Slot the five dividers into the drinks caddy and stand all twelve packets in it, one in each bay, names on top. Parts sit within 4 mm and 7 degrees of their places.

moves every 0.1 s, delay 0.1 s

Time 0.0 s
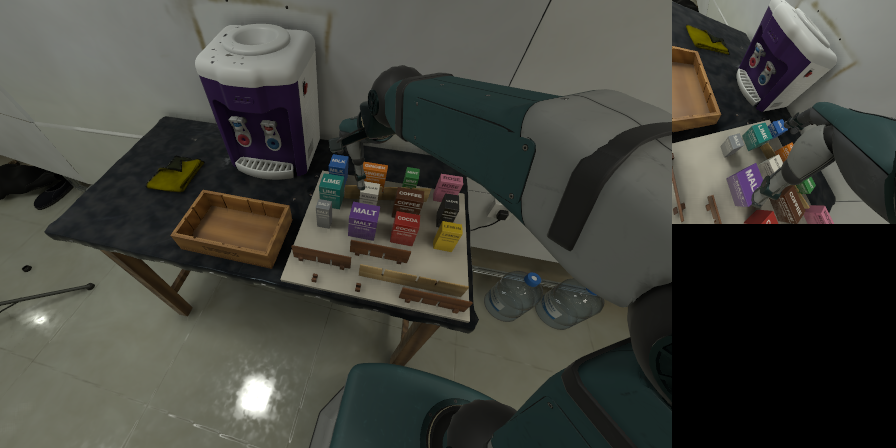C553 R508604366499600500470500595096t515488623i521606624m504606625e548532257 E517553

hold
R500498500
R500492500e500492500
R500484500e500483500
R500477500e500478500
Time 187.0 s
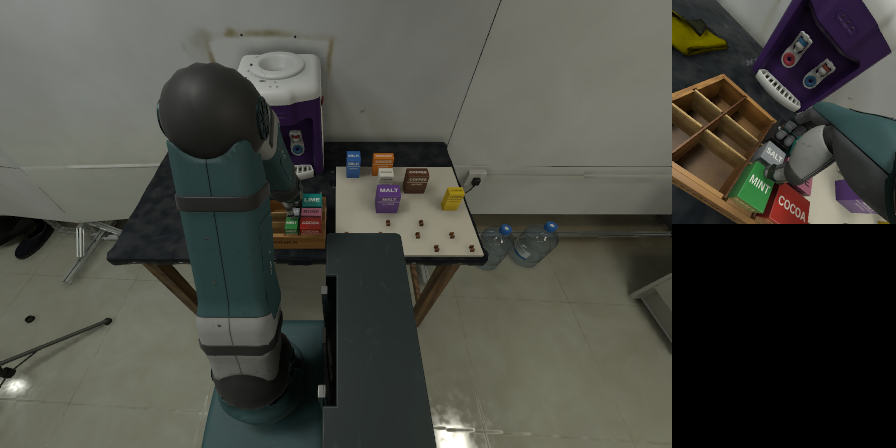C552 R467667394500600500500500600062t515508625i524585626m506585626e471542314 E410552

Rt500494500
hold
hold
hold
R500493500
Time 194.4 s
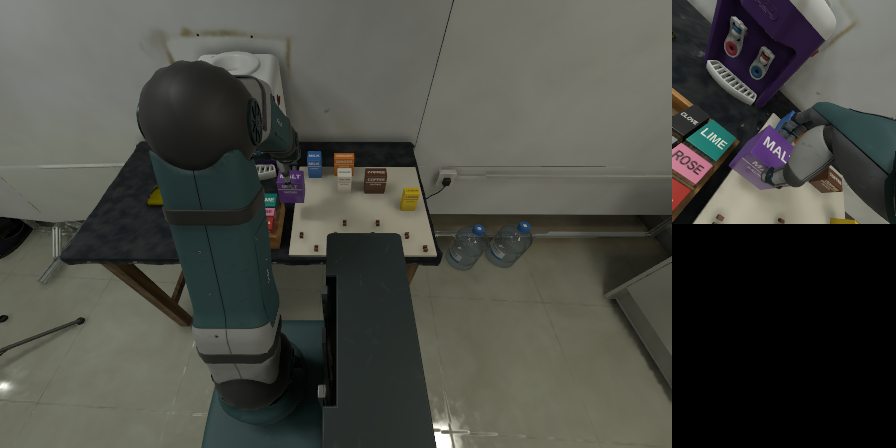C552 R466646406500600500499500600052t516512625i524578626m506578626e475539308 E410552

Rt500506500 B568500500
B564500500
Rt500508499m500496499 B559500500
Rt500510499i500496500 B552500501
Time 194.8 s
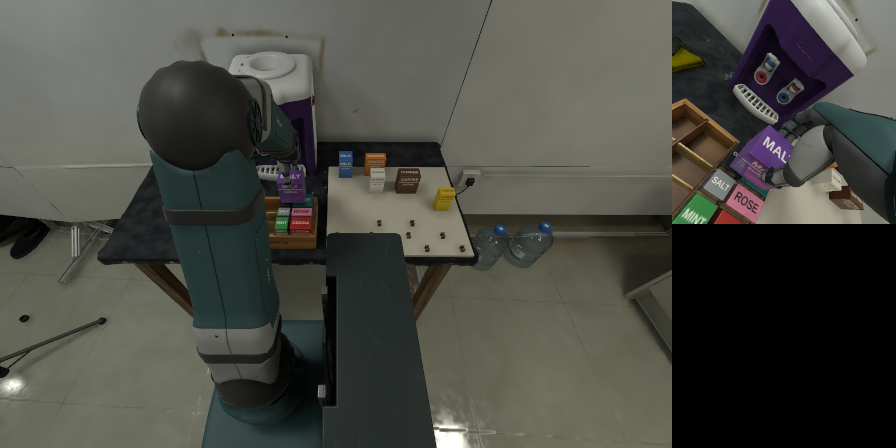C552 R467646406500600500499500600052t516511625i524578626m506578626e471539308 E410552

Rm500495499 B545500501
Rt500509499 B536500500
Rt500507499m500496499 B526500500
Rt500505499i500497499m500497499 B516500500
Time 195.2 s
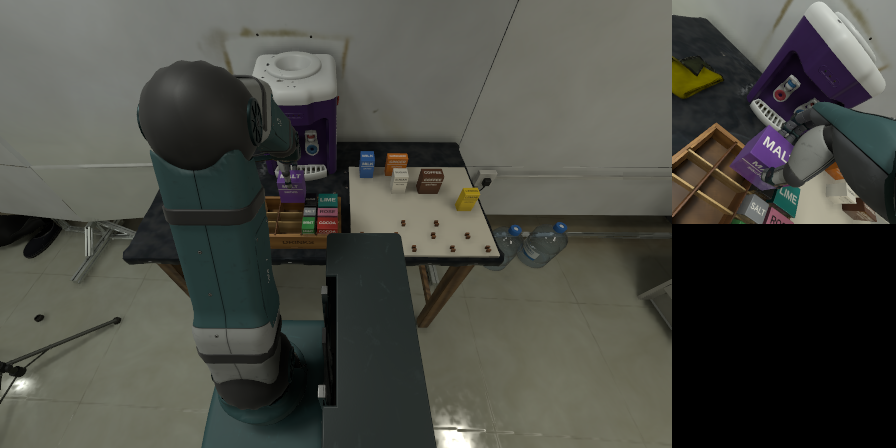C552 R467646406500600500499500600051t516512624i524578626m506578626e471539308 E410552

Rt500504500i500498500
hold
Rt500505500i500498500
Rt500508500
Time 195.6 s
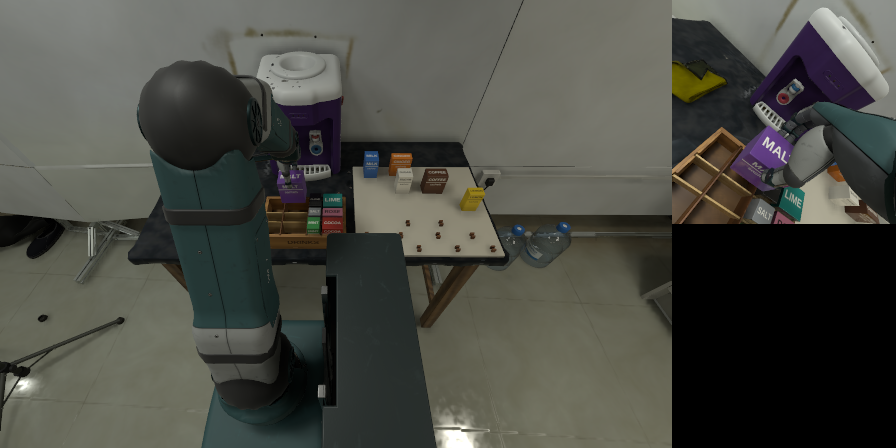C552 R466646406500600500499500600052t515511624i524578626m506578625e471539308 E410552

Rt500509499i500497499
hold
Rt500507499m500496499
hold
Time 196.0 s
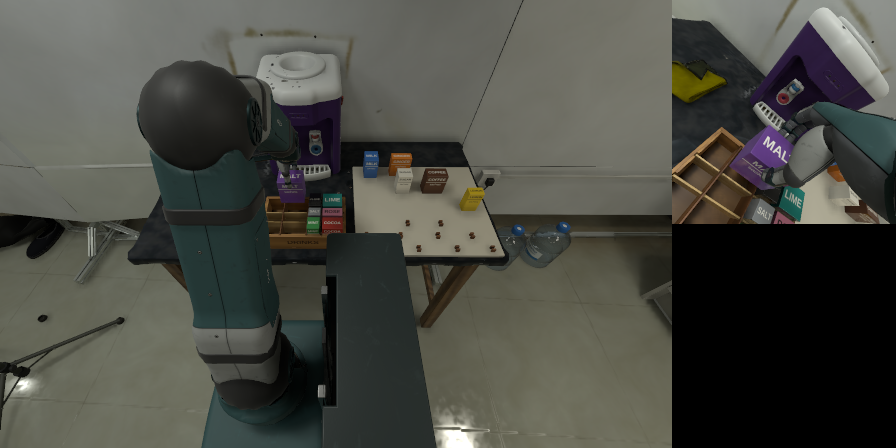C552 R466646406500600500499500600052t515512624i524578625m506578625e471539308 E410552

hold
R502509500
R504519501t500508500
R503524501501500500500
R501522500
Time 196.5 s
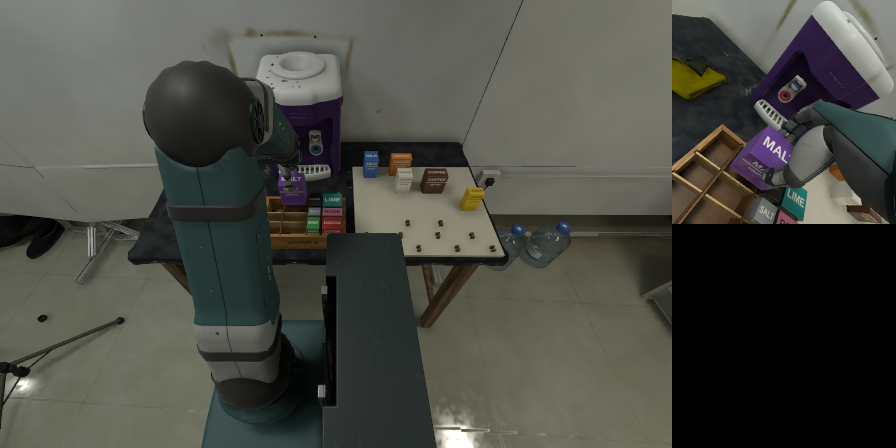C552 R467649406500600500500500600052t515512624i524578625m506578625e471540310 E410552

R500513499i499496500
R500504500500500500500t500509500m500495500
Rt500510499
Rt501509499m500495499
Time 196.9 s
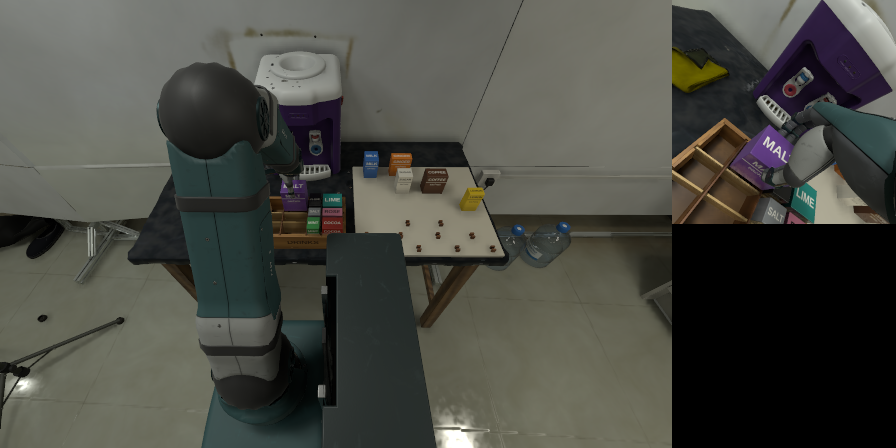C552 R467656406500600501500499600051t515512625i524578626m506578626e471542314 E410552

R500500500t500507499m500496499
R500503500t500506500i500497500
R500508499t500505500m500497500
R500516499t500504500i500498500
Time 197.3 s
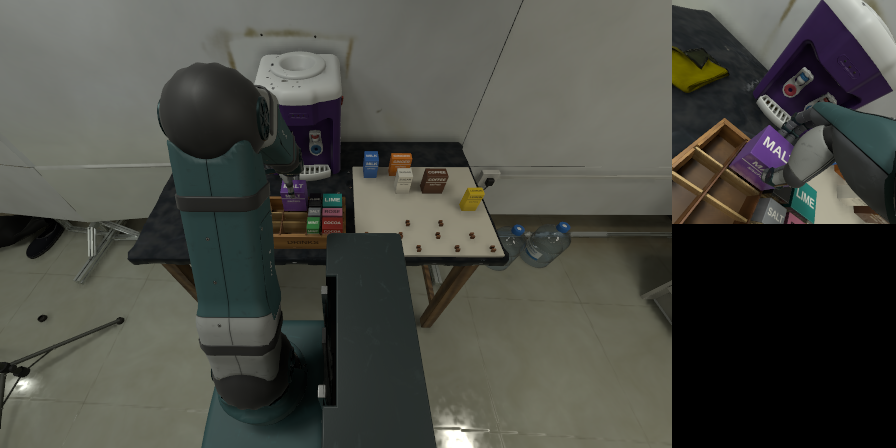C552 R467656406500600501500499600052t515512624i524578626m506578626e471542314 E410552

R500524500
R500528500m500497499
R501527500
R501517499
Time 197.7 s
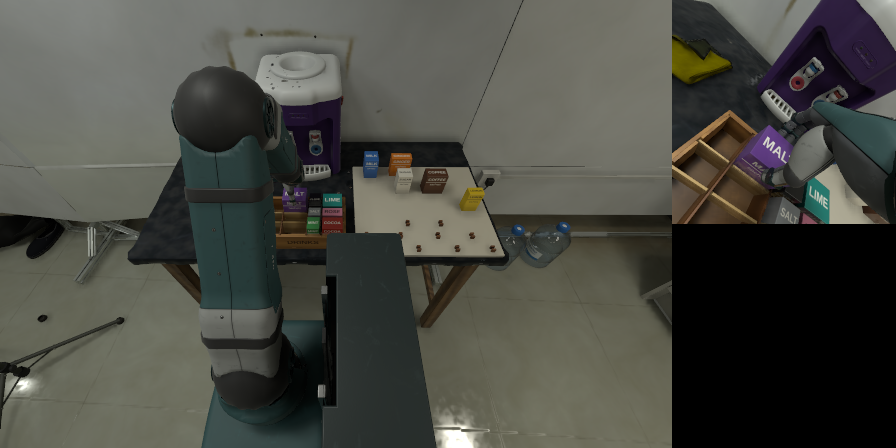C552 R467667406500600500500500600052t515511625i524578626m506578626e471547322 E410552

R500506500
Rt500506499
Rt500507499i500497499
R500500500t500505500i500498500
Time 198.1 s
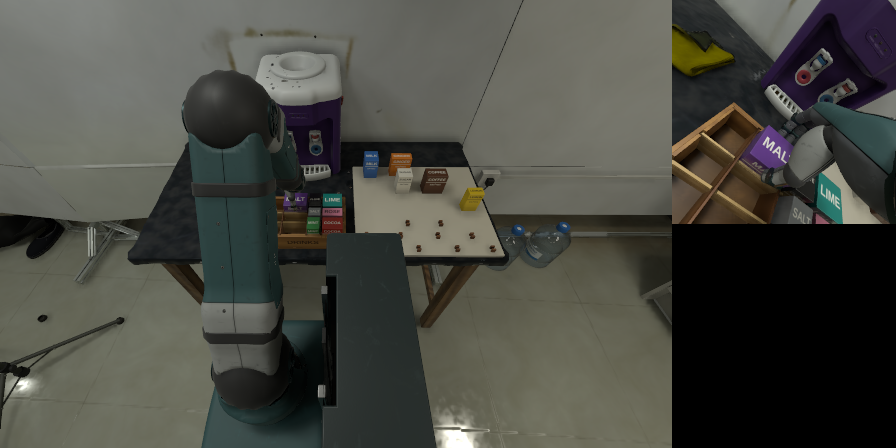C552 R468670406500600501500499600052t515511625i524578626m506578626e471548323 E410552

Rt500501500i500499500m500499500
Rt500499500i500501500m500501500
Rt500497500i500503500m500503500
Rt500495500i500506500m500505500
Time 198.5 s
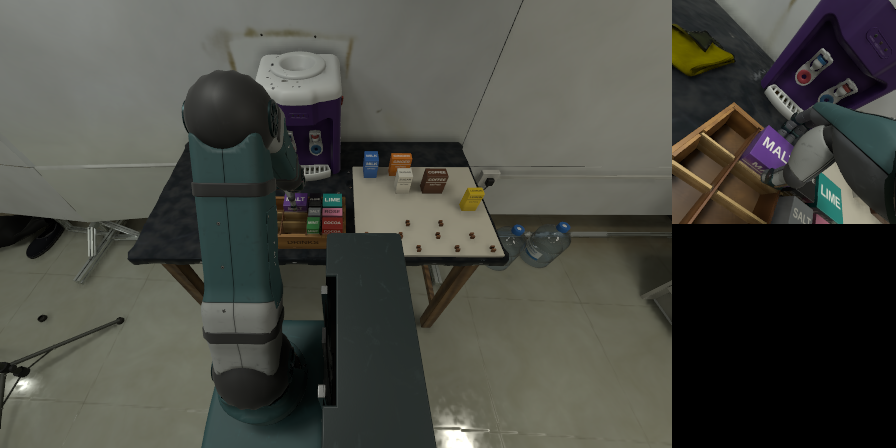C552 R468670406500600501500499600054t515510624i524578626m506578626e471548323 E410552

Rt500490500i500511500m500512500
Rt500495500m500510500
Rm500506499
Rt500501500
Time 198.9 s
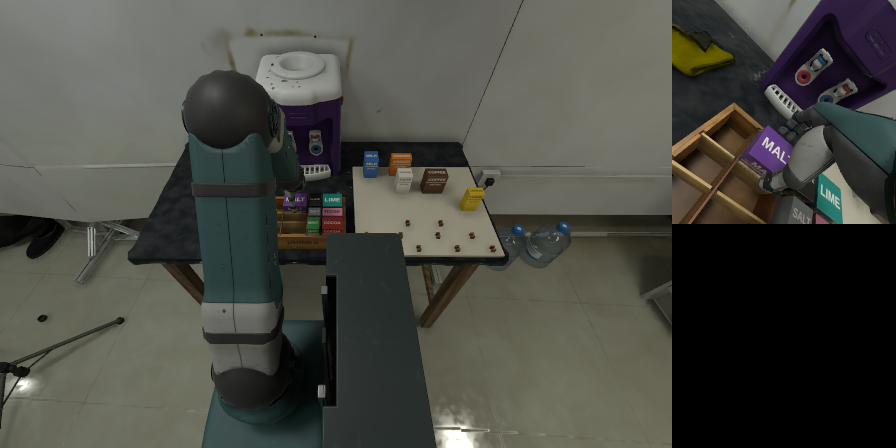C552 R468670406500600501500499600072t515503624i524589626m506590626e471548323 E410552

hold
R500498499
R500488500
R500478502
R499474513499499500500
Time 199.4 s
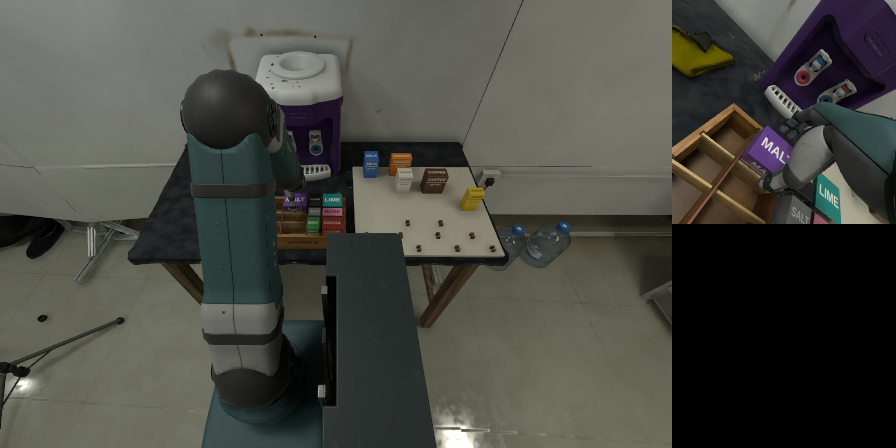C552 R468668406500600501500499600072t515503624i524590626m506590625e471547322 E410552

R497477525
R496487530
R496497527
R498500516
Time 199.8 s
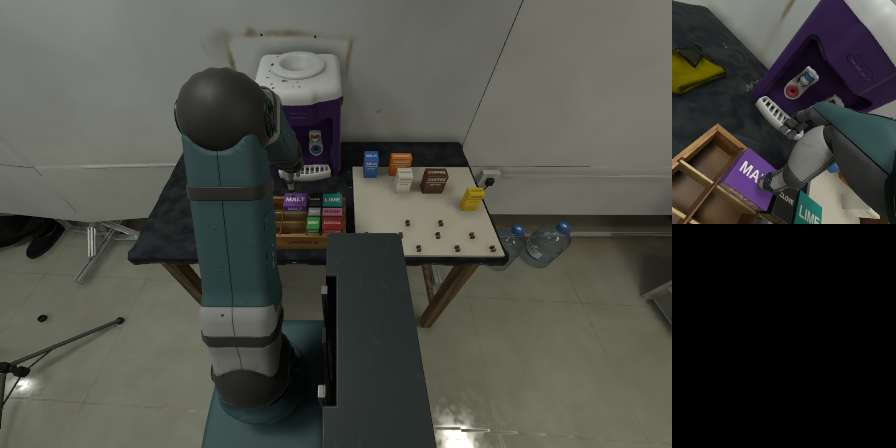C552 R467659415501600499499501600072t515503624i524590626m506590625e471546321 E410552

R499500506500500500500
hold
hold
hold
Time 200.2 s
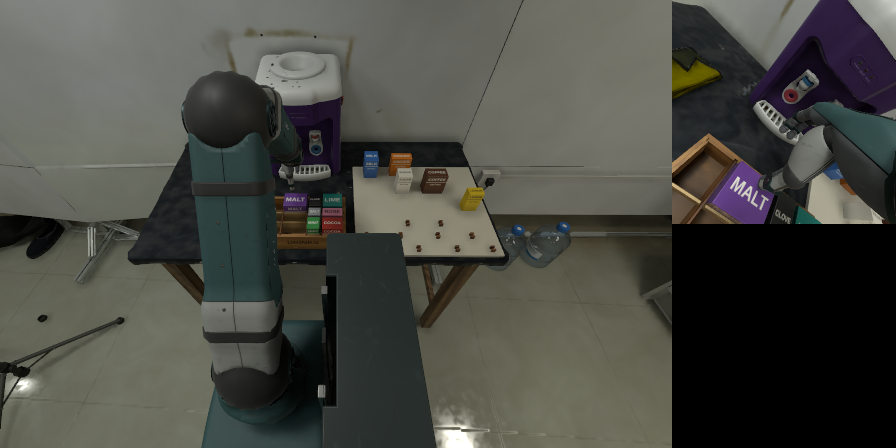C552 R466659419500600499499501600072t515503624i524590626m506590625e471548324 E410552

B496500500
B488500500
B479500500
B470500500
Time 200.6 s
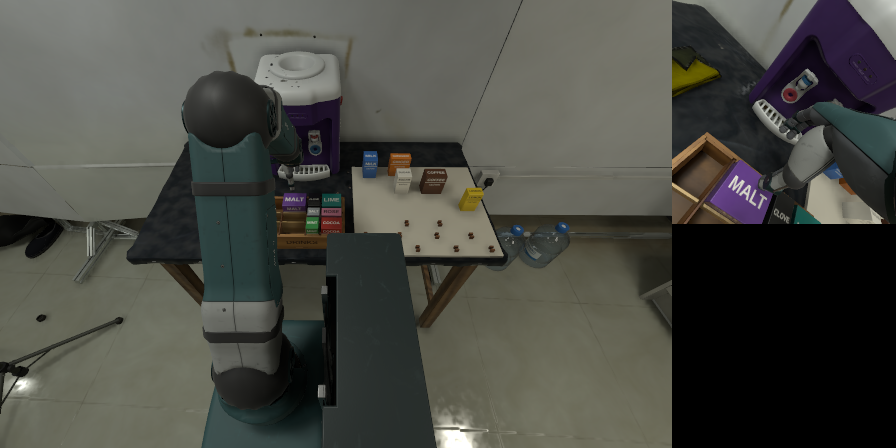C552 R466659419500600499499501600072t515503624i524590626m506590625e472548324 E410552

B462500500
B454500500
B448500500
B443500500
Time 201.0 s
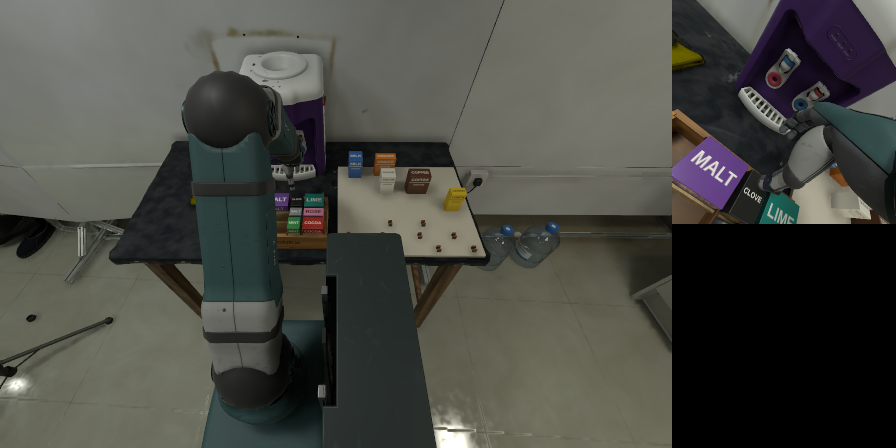C552 R466659419500600499499501600072t515503624i524590626m506590625e474548324 E410552

B437500500
B433500500
B430500500
B429500499
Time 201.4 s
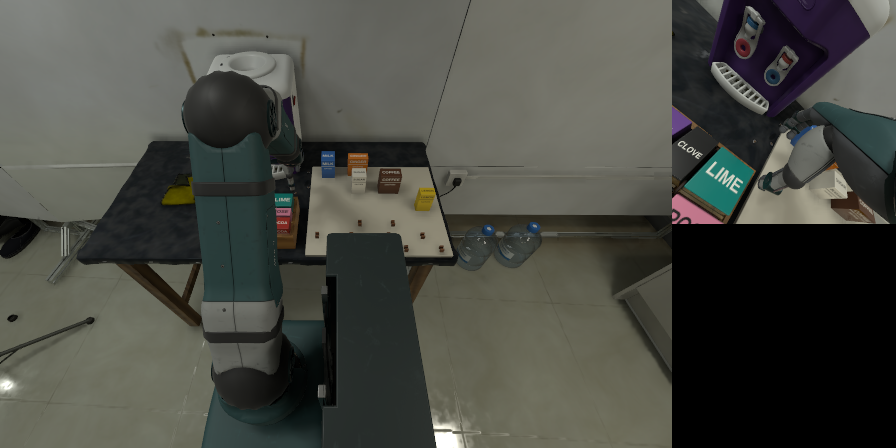C552 R466659419500600499499501600072t515503624i524590626m506590625e474548324 E410552

B428500499
B429500500
B430500500
B432500500
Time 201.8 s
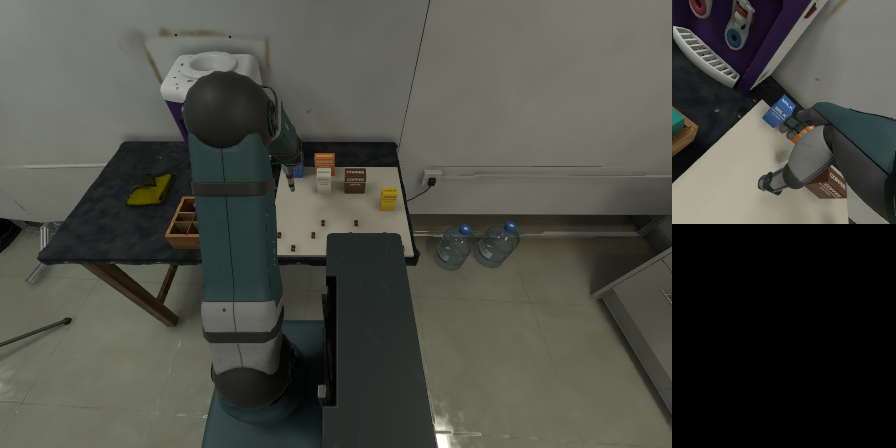C552 R466659419500600499499501600072t515503624i524590626m506590625e470548324 E410552

B436500500
B441500500
B447500500
B454500500
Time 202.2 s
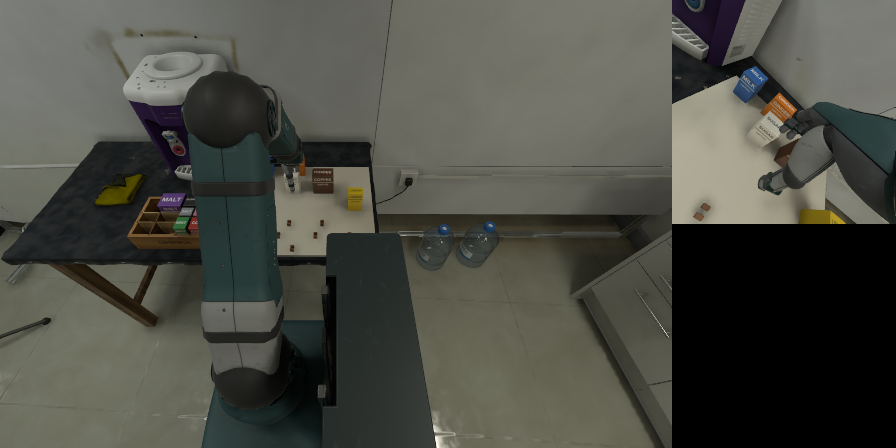C552 R466659419500600499499501600072t515503624i524590626m506590625e473548324 E410552

B461500500
B469500500
B477500500
B486500500
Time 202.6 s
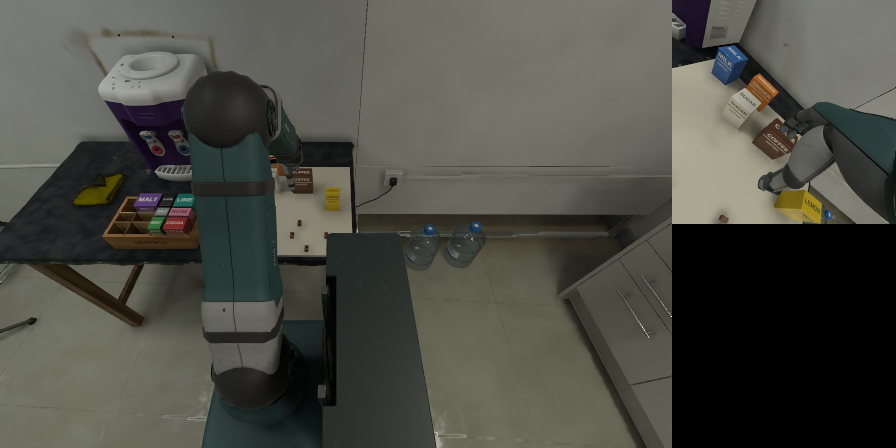C552 R466659419500600499499501600072t515503624i524590626m506590625e470548324 E410552

hold
hold
hold
hold
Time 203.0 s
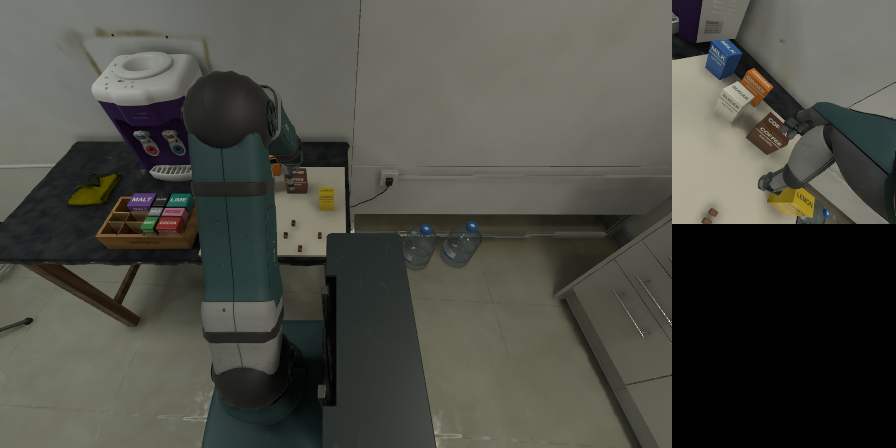C552 R466659419500600499499501600072t515503624i524590626m506590625e471548324 E410552

R500500501
R499500509
R499500520
R499500530
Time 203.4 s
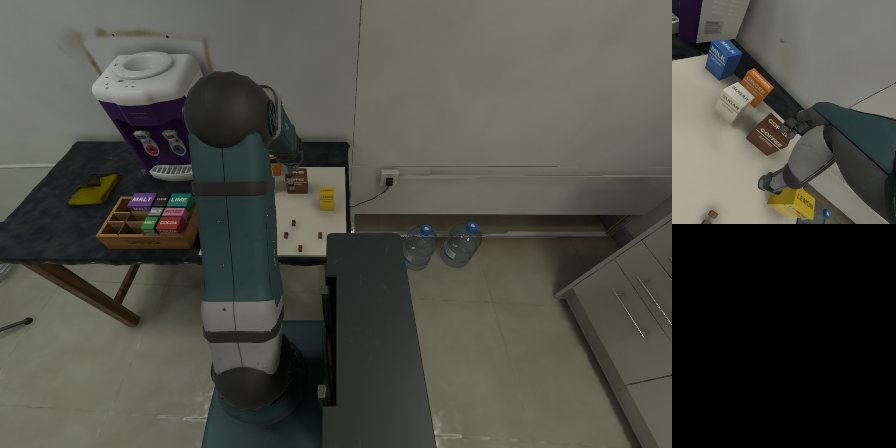C552 R466659422500600499499501600072t515503624i524590626m506590625e471550327 E410552

R498500535
R498500532501501501500
R499500525
R500499514501500500500
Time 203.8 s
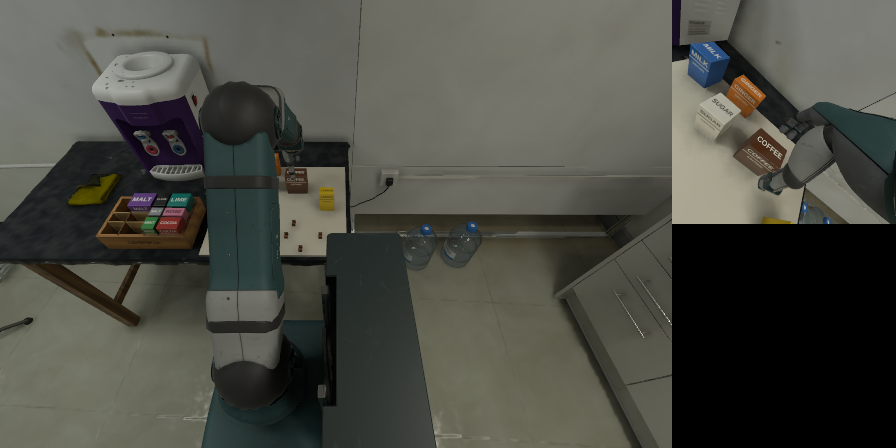C552 R465659435499600499499501600072t515503624i524590626m506590625e470557334 E410552

hold
hold
hold
R500511501t500506500i499495500m500494500
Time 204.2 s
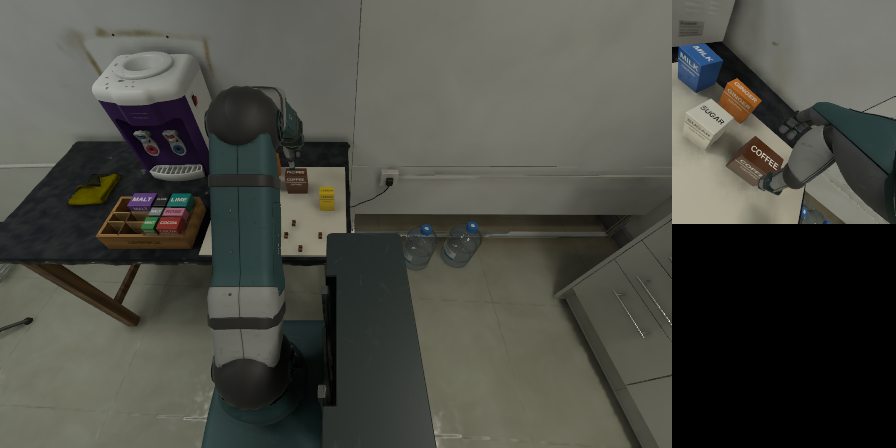C552 R465659437500600500499500600072t515503624i524590626m506590625e470558335 E410552

R500522502t500512500i499489500m500488500
R500528501t500512500i500489500m500488500
R500525500501500500500t500511500i500489500m500488500
R500515499t500503500i500498500m500498500
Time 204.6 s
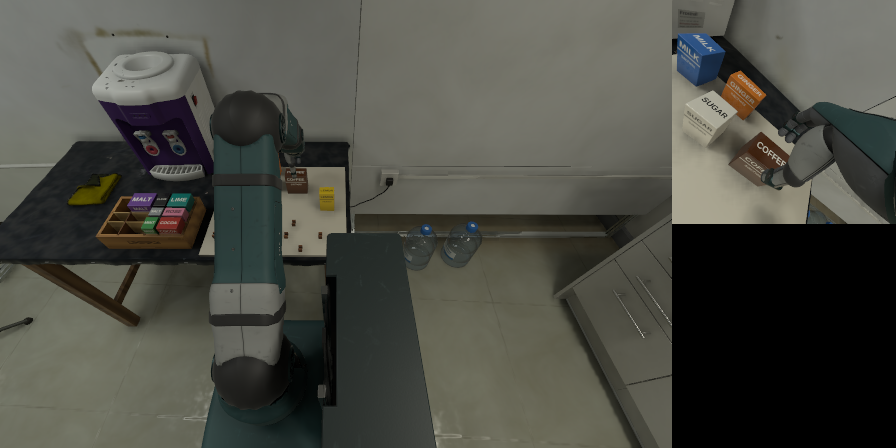C552 R465667438500600500499500600053t515513625i524581626m506580625e470561338 E410552

R500505500t501516497i499492498m500492498
Rt500503500i500496500m500498500
R500500500t500503500i500497500m500497500
Rt501518496i499490499m499490498
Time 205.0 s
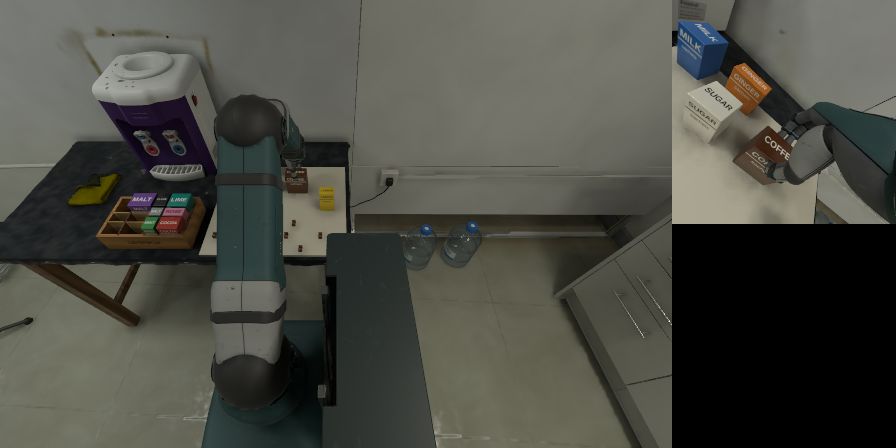C552 R465671438500600501499499600041t515519624i524575625m507575625e470563340 E410552

R500498500t503534489i498484496m499484494
R500487500t503531490i499485496m499486495
R500473500t502526493i499485497m500486496
R500460499t501521495i500488498m500489497
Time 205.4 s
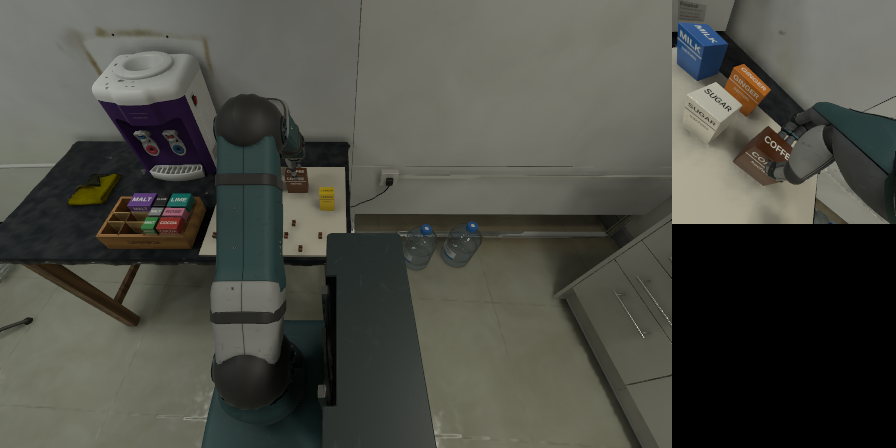C553 R465667438500600501499499600037t516522624i523573625m506573625e470560337 E410552

R500453498t500516497i499491499m500491498
R500455489t500512498i499494499m500493499
R500462476t500508499i499495499m500495499
R501476463t500507499i500497499m500496499
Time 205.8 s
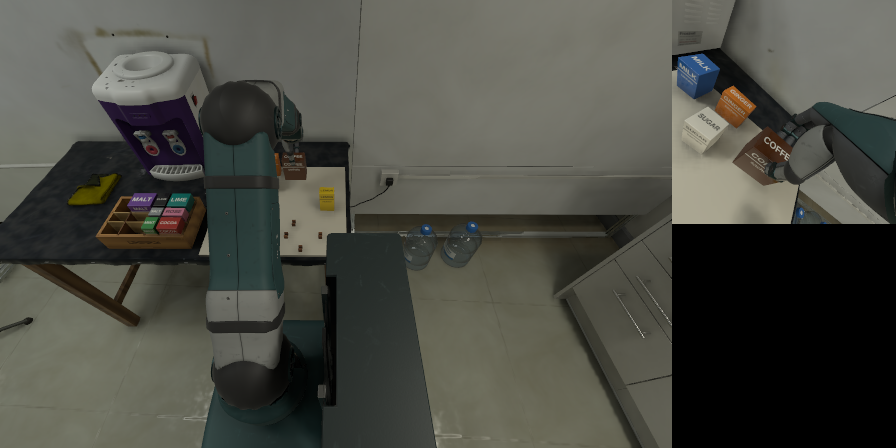C553 R465651436500600501499499600038t515520624i523573626m506573625e470554330 E410552

R501490454t500505499i500498499m500497499
R501499451t500504499m500498499
R501501450499500500500i500498500
R501502450t501507499m500497499
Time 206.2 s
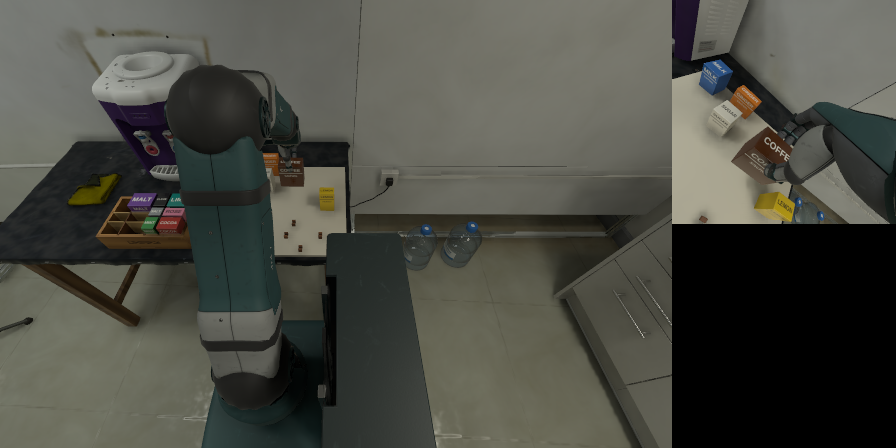C552 R465645418500600501499499600040t515519624i524573625m507573625e470543316 E410552

R501501450t501512498i500495500m500495499
R501501450t502518497i499492499m500492498
R501501451t501516497
R501501457t501513498i499493499
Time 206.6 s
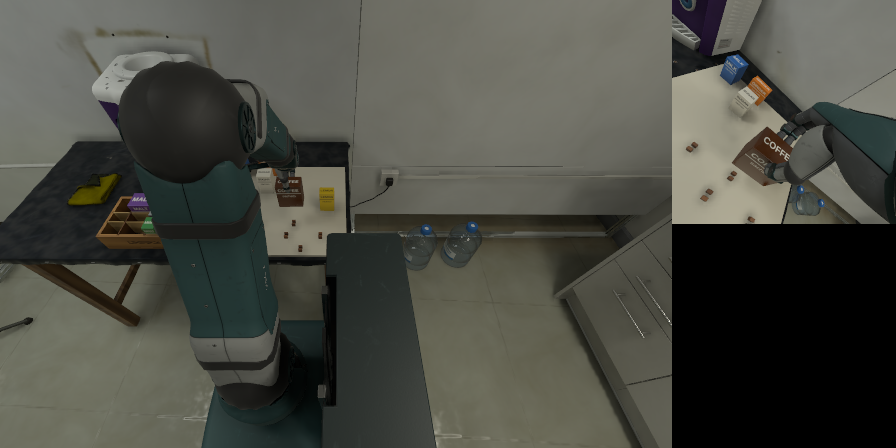C552 R466645394500600501499499600038t515520624i524573626m507573625e471535296 E410552

R500501466t501510499i500495499m499494499
R500501482t501507499i500496499m499496499
R500500494t500506499i500497499m500497499
Rt500505499i500498499m500498499
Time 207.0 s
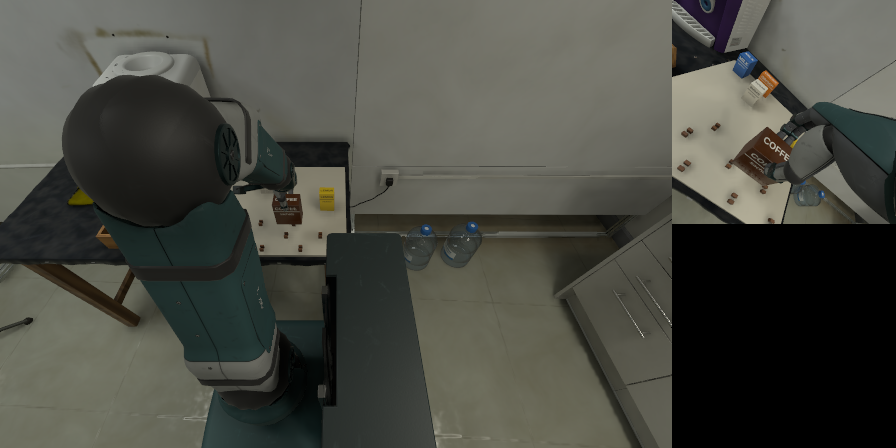C552 R466646383500600501499499600039t515519625i524573625m506573625e471533289 E410552

R500500500499500500500t500504500i500498500
Rt500507499m500497499
Rt501511498i499496499m500495499
Rt501513498i499495499 B504500500
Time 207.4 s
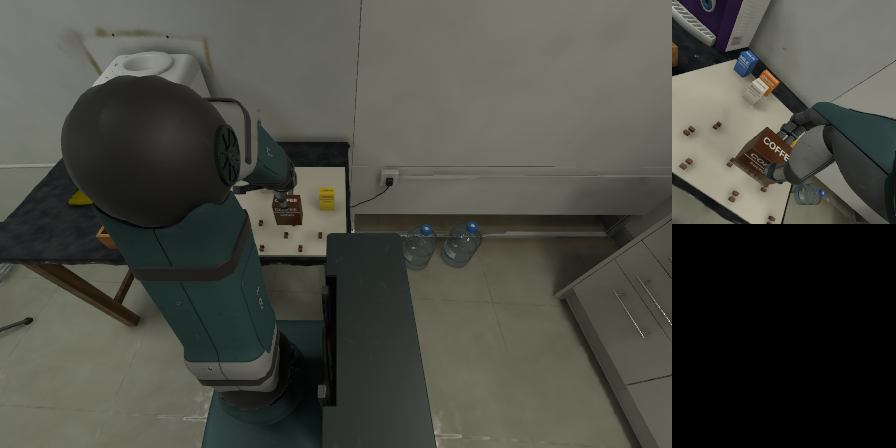C552 R466646382500600500499500600040t515519625i524573626m507573625e471533289 E410552

Rt501510498 B512500500
B521500500
B530500500
Rt500509499 B538500500
